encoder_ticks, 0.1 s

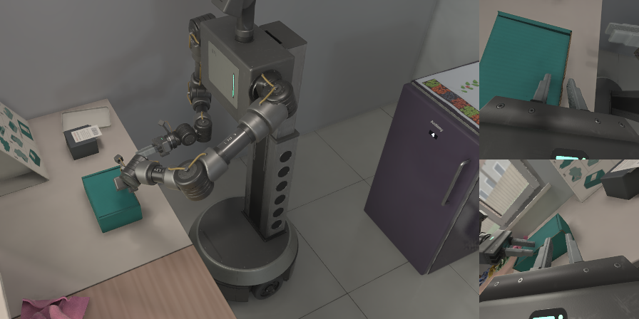R joints -5 18 -64 110 68 -12 26, 429 -150 104, 99 -4 -14, -10 -89 -45, 26. L joints 70 16 -97 79 -42 5 56, 528 -31 92, -3 -62 -78, -100 5 0, 32. Torso joints 774. Base. Camera 854 1274 1457, -39 -61 -69, -86 51 3
1988,2252,1315,3305,2826,1916,2347,26,2845,2229,942,2949,1575,2102,2681,32,774,0,0,2048

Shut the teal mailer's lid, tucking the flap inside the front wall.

1975,2312,1341,3325,2809,1910,2508,26,2844,2226,941,2945,1574,2097,2685,32,774,0,0,2048
